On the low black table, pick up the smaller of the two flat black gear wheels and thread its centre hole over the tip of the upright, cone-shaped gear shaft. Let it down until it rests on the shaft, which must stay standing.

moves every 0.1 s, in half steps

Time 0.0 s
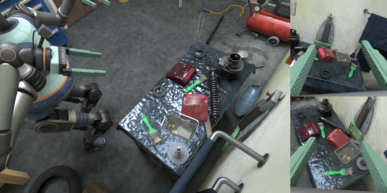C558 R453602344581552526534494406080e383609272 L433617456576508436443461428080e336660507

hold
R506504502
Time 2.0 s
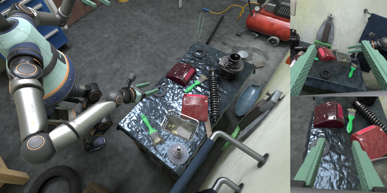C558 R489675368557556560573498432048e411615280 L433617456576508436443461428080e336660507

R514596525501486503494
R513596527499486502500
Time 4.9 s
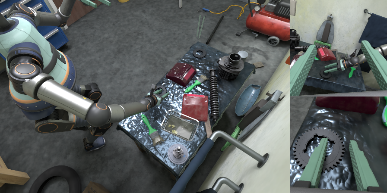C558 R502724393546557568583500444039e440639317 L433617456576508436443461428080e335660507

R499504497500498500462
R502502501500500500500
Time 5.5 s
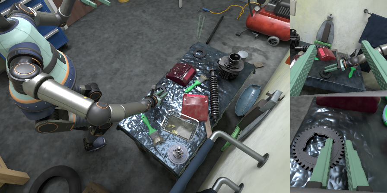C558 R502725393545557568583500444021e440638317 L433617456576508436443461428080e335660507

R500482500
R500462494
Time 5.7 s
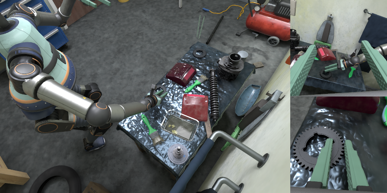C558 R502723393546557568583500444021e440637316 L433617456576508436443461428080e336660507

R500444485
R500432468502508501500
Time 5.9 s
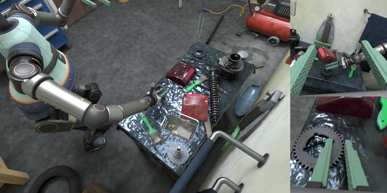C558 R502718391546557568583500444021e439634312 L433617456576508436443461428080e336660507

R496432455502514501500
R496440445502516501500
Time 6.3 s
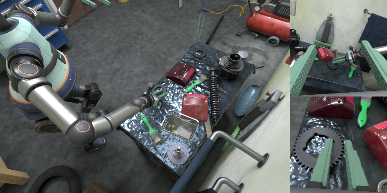C558 R502705379553558562576500435021e428634297 L433617456576508436443461428080e336660507

R503450422503524499500
R504454409502526501500
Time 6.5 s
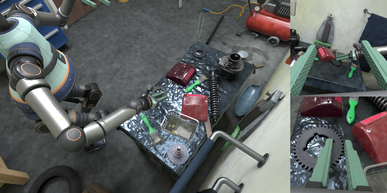C558 R502700370558558557570500429021e422633291 L433617456576508436443461428080e336660507

R505460403502528501500
R504468409501528498500
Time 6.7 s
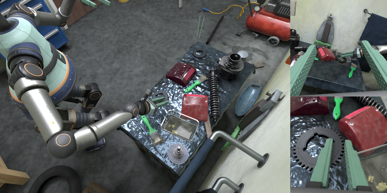C558 R502695360563558551563500422021e417628286 L433617456576508436443461428080e336660507

R503478428501522498500
R506482442502518501500
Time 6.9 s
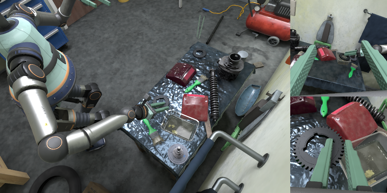C558 R503693351568558545556499417021e414625283 L433617456576508436443461428080e336660507

R505484444502518501500
R503488456502514501500
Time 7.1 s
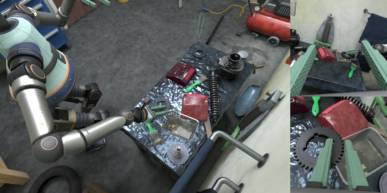C558 R503692345571558541550500413021e413621282 L433617456576508436443461428080e336660507

R502494473502510501500e491490494 Le500500500
R503496482e491500494
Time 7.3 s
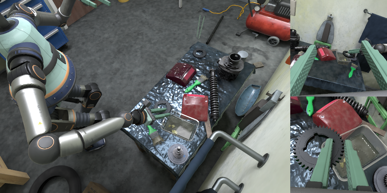C558 R504691342572558539547500412021e412619281 L433617456576508436443461428080e336660507

R500498483500506500500e493504495
R502494484501506498500e491504494
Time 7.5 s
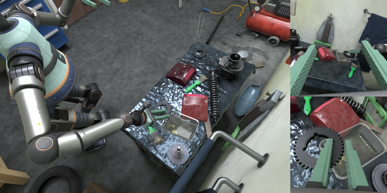C558 R503691340572558537545500411021e411620281 L433617456576508436443461428080e335660507

R502494484501506498500e491504494
R503494482
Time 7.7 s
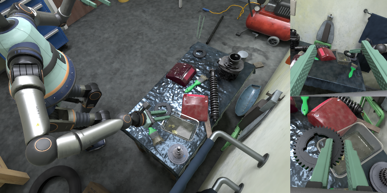C558 R503691339573558536544500410021e410620280 L433617456576508436443461428080e335660507

R502494484500504500500
R502494486500506500500
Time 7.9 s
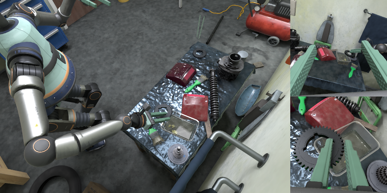C558 R504690337574558534542500409021e409620280 L433617456576508436443461428080e335660507

R502494486502506501500
R502496484502504501500
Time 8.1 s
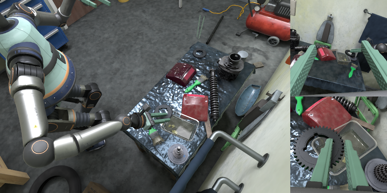C558 R504690335574558533540500408021e408621279 L433617456576508436443461428080e335660507

R502496484501504498500
R502496486501506498500
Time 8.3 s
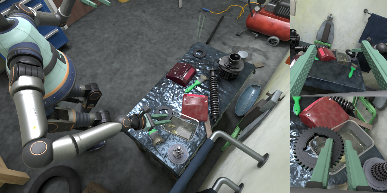C558 R504690333575558532539500408021e407622279 L433617456576508436443461428080e335660507

R502494468500510500500e481520494
R508492432502520501500e461532489
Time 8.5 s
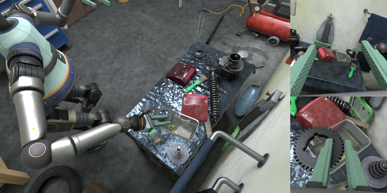C558 R505689330576558529536500407021e405623278 L433617456576508436443461428080e335660507

R511494403502526501500e452542490
R513496398500526500500e455546495
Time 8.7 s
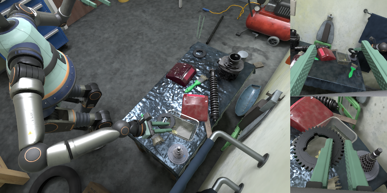C558 R506689320578558522526501403021e400628277 L433617456576508436443461428080e336660507

R517496399500526500500e472536500
R521500405500524500500
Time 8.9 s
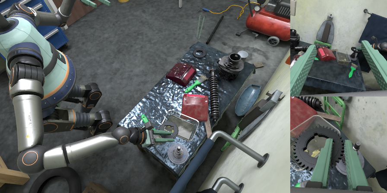C558 R508688308580558514517500401021e396632277 L433617456576508436443461428080e335660507

R522502412500520500500
R523504427500514500500
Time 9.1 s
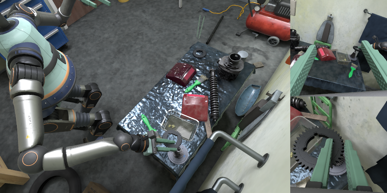C558 R511689298581558507509500400021e396632277 L433617456576508436443461428080e336660507

R519504447500510500500
R515502467
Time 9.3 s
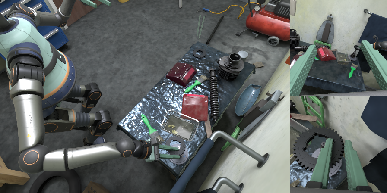C558 R513690292581559504505500400021e398630277 L433617456576508436443461428080e336660507

R509500484
R503498493
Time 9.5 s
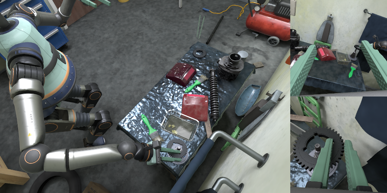C558 R514690290581559504504500400021e400629277 L433617456576508436443461428080e336660507

hold
hold
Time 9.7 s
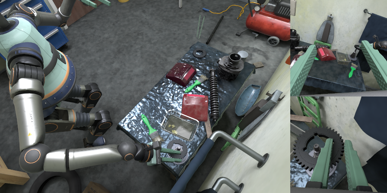C558 R514690290581559504504500400021e400629277 L433617456576508436443461428080e336660507

hold
R507510505
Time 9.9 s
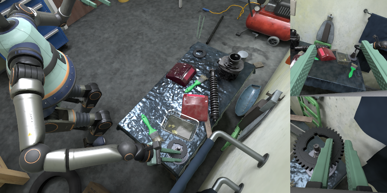C558 R514690290581559504505500400021e400629277 L433617456576508436443461428080e336660507

R514522508
R513534505e526504510
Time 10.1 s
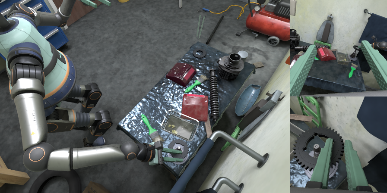C558 R516693291581559504505500400021e402629278 L433617456576508436443461428080e336660507

R506544502e517518511
R502550501e510532513
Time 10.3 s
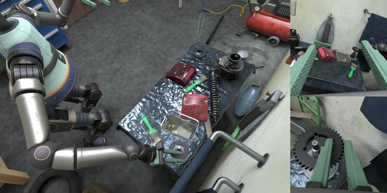C558 R516699291581559504504500400021e404631279 L433617456576508436443461428080e336660507

R501550503e506538513
R500542504
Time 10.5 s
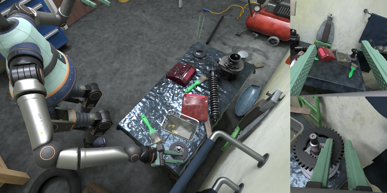C558 R516704291581559504504500400021e405635281 L433617456576508436443461428080e336660507

R499536502
R499526502
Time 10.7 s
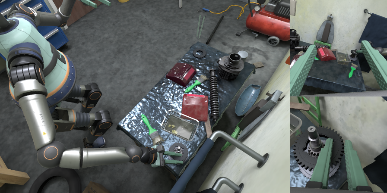C558 R517708291581559504504500400021e405639282 L433617456576508436443461428080e336660507

R499520504
R499514504
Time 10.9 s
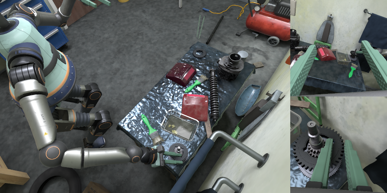C558 R516710291581559504504500400021e405641283 L433617456576508436443461428080e336660507

R499512502
R500506500
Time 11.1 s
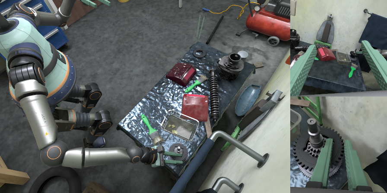C558 R517711292581558504504500400021e405642284 L433617456576508436443461428080e336660507

hold
hold
R498500499500500500509
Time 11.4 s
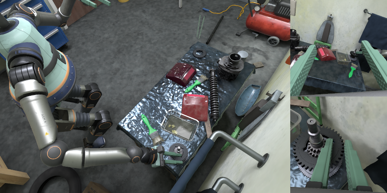C558 R517711292581558504504500400021e405642284 L433617456576508436443461428080e336660507

R498500499499500502510
R499500497499500502503
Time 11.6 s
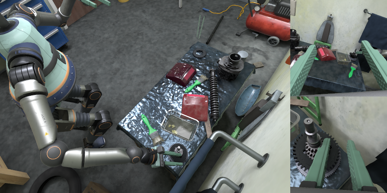C558 R516711291581558503504500400029e405642284 L433617456576508436443461428080e336660507

R499500502500498500500
R499498497
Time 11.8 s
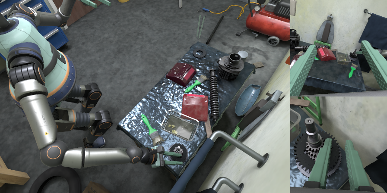C558 R516711291581558504505500400024e405642283 L433617456576508436443461428080e336660507

R497496497
R493492497
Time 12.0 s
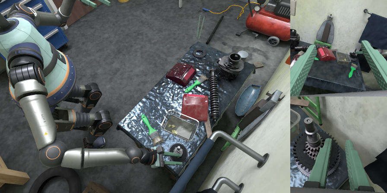C558 R516710291581558504505500400024e405641283 L433617456576508436443461428080e336660507

R483486495
R467478495
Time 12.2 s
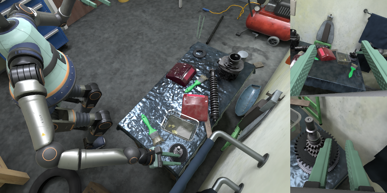C558 R513709290581558504505500400024e403640282 L433617456576508436443461428080e336660507

R455468495500500500532e447486477
R443458497e430492476
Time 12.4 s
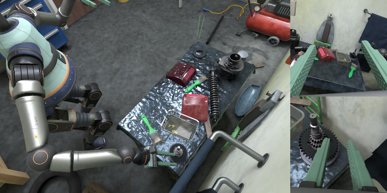C558 R508705290581559504505500400035e398638279 L433617456576508436443461428080e336660507

R434452497500500500540e418498480
R434450497500500500540e415504487
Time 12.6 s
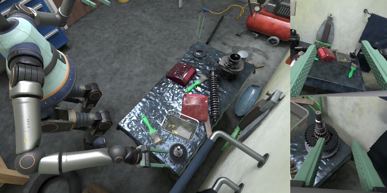C558 R500699290581559504505500400053e389638277 L433617456576508436443461428080e336660507

R442454498500500500532e422514497
R455464499e436516502
